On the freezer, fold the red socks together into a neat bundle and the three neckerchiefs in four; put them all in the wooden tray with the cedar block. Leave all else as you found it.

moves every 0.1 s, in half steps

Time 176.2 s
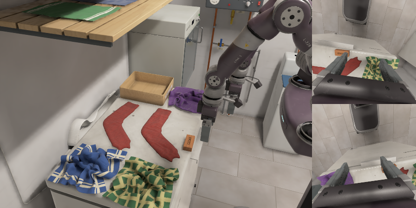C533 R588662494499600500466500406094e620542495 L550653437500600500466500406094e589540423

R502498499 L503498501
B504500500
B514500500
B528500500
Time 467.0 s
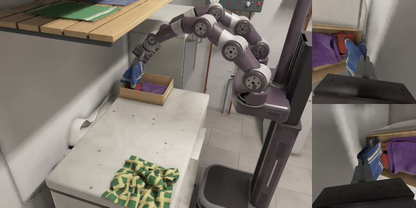C533 R480654613440580509576560474004e579581597 L470654583448580532424440525004e555581532

R527526492498500492500 L529526491496500493500
R531524490497500490500 L531522490497500490500
R533524489497500490500 L533524489497500490500
R533524489497500490500 L533524489497500490500
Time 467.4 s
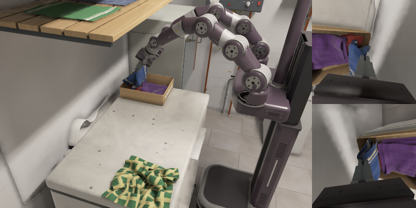C533 R486660611446584507580554473004e580580597 L476660581454584529420446527004e556580532

R534524488497500490500 L534524488496500489500
R536524487496500489500 L536524487496500489500
R536522487496500489500 L537524489496500489500
R536524487496500489500 L534524488496500489500
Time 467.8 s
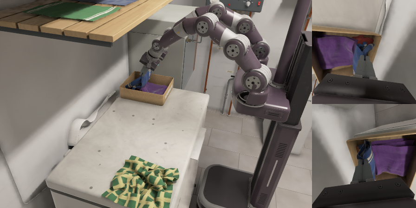C533 R494665608452588504584547471004e581579596 L484665579461588527416454528004e557579532

R534528488496500489500 L532526487496500489500
R533530489495500487500 L532530487496500489500
R531528490495500487500 L533530489496500489500
R528528489496500489500 L531528490496500489500
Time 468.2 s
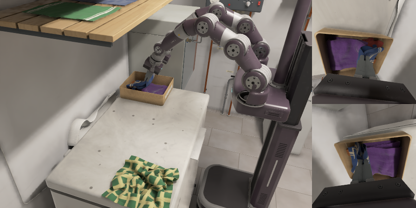C533 R500672606461592501587538470004e581580596 L490672577469592524412462529004e557580532

R528528489496500489500 L528528489496500489500
R528528489496500489500 L526528490496500489500
R526528490497500490500 L525526491497500490500
R525526491498500492500 L525524491497502490500
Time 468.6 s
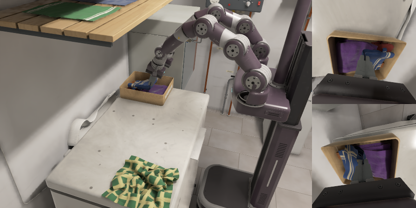C533 R506679604468595499590530469004e580582596 L496679575476595522409470530004e557581533

R523522492496500493500 L523524492496502493500
R519520494496500493500 L520522491496500493500
R518520495498500492500 L518520492498498492500
R518518495499500494500 L515518494499500494500
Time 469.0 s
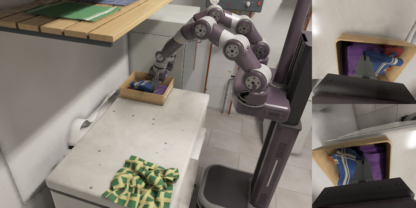C533 R510684602473596496592524468004e579584596 L500684573482596519408477531004e556583533

R511510496 L511510496
R505502497499500498500
hold
hold
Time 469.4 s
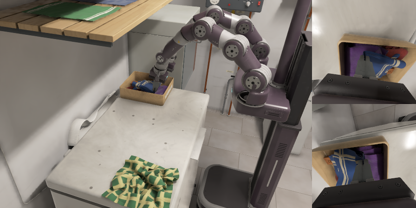C533 R511686602475597496592522468004e578584596 L501685573483597519408478532004e555584534

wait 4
R504500500 L504500498
R509504500499500498500 L507504496499498498500
R511506499 L509506495
R510506497501500497500 L510508497499500498500
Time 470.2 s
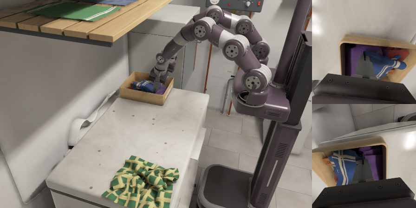C533 R512687602476597495592522468004e578585596 L502687572484597518407479531004e555584534

R510506497500498496500 L510508497498500496500
R508508498 L509508495
R508508498499500498500 L507508496499500498500
R508506498498500496500 L507508496500500496500
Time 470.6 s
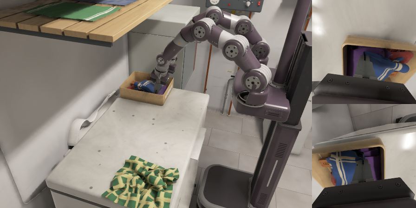C533 R514689601478597495593519468004e578586596 L504689571486597517407481531004e555585534

R507506496 L508508498
R505508497498500496500 L506508499499500498500
R506510499 L505510497498500496500
R504508500501500497500 L505506497
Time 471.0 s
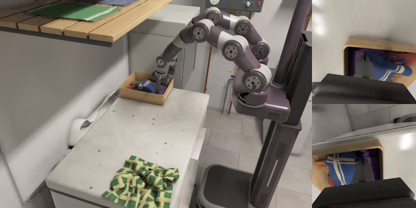C533 R515691601480598494593517468004e577587597 L505691571489598517407484532004e554587534

hold
R504498498
L502498499
hold
